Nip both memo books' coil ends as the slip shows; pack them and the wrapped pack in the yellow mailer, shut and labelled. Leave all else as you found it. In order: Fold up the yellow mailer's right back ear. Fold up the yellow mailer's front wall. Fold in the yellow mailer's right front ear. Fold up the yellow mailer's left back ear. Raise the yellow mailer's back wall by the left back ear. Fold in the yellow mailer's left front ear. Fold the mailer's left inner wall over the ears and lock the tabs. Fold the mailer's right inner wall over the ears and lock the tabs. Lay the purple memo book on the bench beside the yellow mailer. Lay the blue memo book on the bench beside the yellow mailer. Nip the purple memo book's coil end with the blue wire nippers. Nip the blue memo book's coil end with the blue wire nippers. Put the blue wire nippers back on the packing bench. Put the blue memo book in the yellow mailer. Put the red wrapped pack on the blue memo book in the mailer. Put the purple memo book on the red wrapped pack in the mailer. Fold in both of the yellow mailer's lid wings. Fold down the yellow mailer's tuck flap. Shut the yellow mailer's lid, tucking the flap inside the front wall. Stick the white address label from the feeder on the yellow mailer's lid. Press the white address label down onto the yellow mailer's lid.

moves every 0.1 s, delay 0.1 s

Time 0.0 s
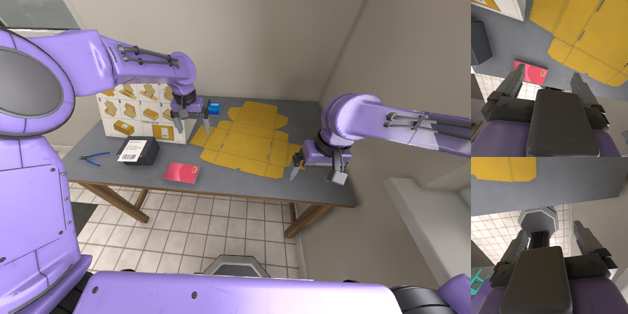C552 R556600309500600500600500496094e622535258 L464602362500600500600500496094e445518285

hold
R488500506 L505500488
R468501516 L513500469
R449501525e456476542 L520499451
R438501529e447479547 L522499443
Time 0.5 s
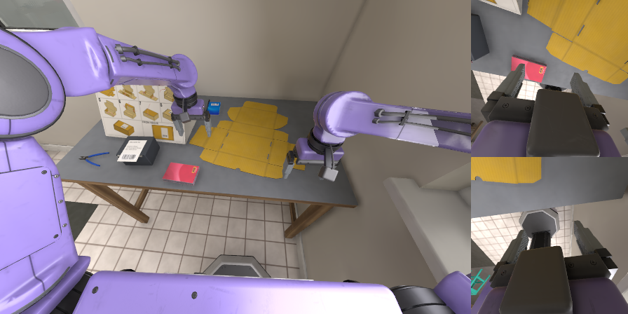C552 R550600312500600500600500496094e618533261 L466602356500600500600500496094e445516282

R436502529e445485545 L517499453
R437502530e444491541 L511500471
R450502524e455495531
R469501515
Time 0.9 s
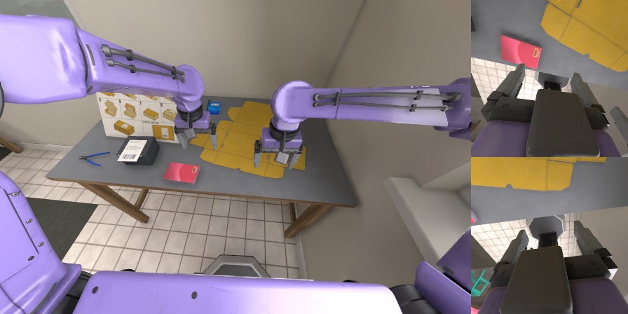C552 R529600322501600499600499496094e600526277 L472602342500600501600500496094e448508271

R487501506
hold
hold
hold
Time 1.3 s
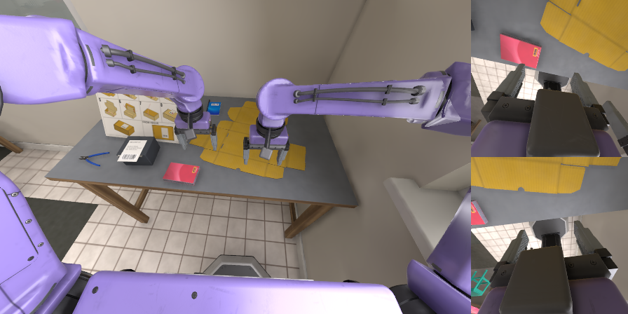C552 R524601325500600500600500496094e593526281 L472602341500600500600500496094e447508271

Le488502504
Le471504509
Le456509515
Le449514518
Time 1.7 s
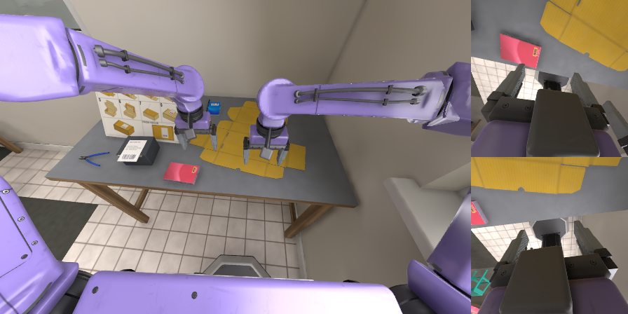C552 R524601324500600500600500496094e593526281 L472602341500600500600500496094e444509272

Le449519520
Le450524521
Le453529522
L501500500e456533522
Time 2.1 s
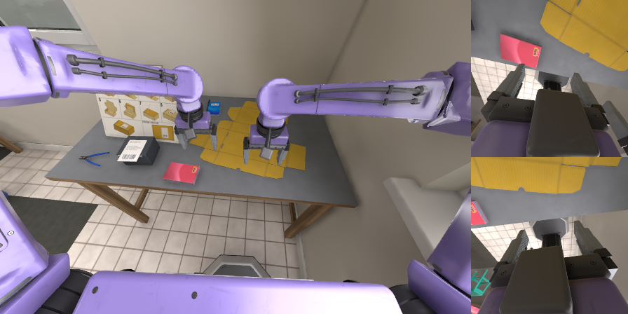C552 R524601324500600500600500496094e593526281 L472602341500600500600500496094e427514278

Le460537521
L500499501e467535518
Le479525512
hold
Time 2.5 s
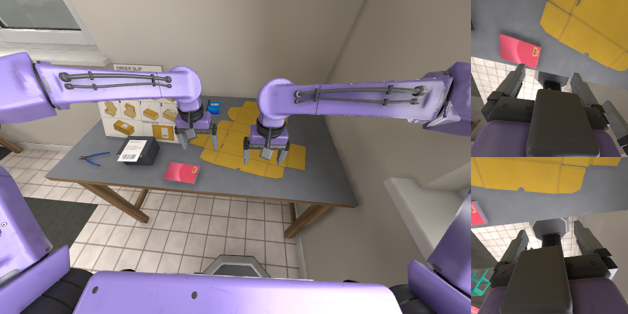C552 R524601324500600500600500496094e593526281 L472602341500600500600500496094e413526285

hold
hold
hold
hold
B500500504
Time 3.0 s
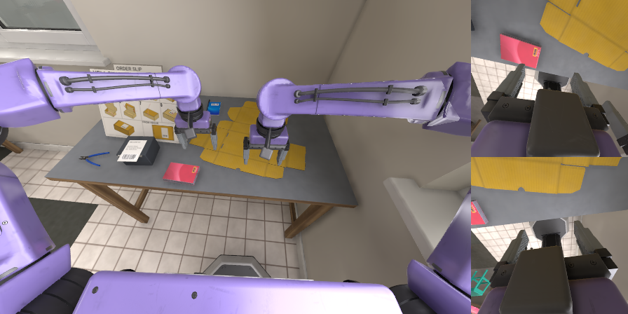C552 R524601325500600500600500496094e593526281 L472602342500600500600500496094e411529287

B500500512
B500500525
R499499500 L499500499 B500500538
R498499500 L498500499 B500500550
